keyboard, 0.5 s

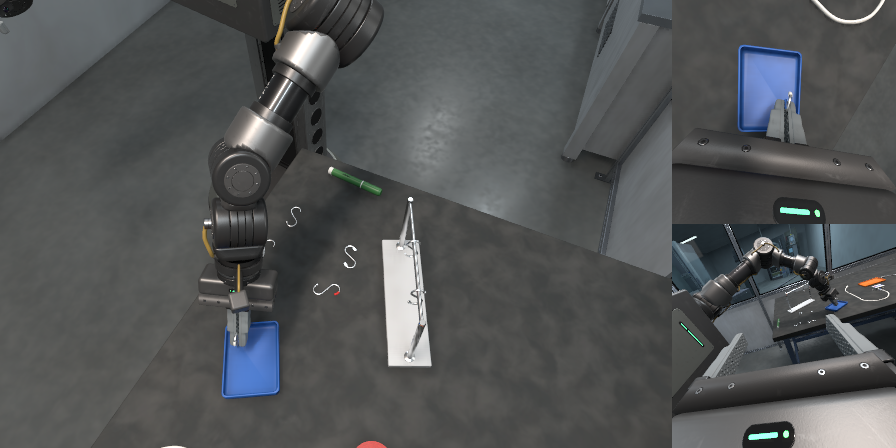R -552 453 772, 89 7 -46, -46 8 -88, 110. L -164 714 262, -10 87 -48, -99 -7 9, 3. Camera 754, -1 83 56, 100 1 0

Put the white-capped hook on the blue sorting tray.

L> f6 w1 x3
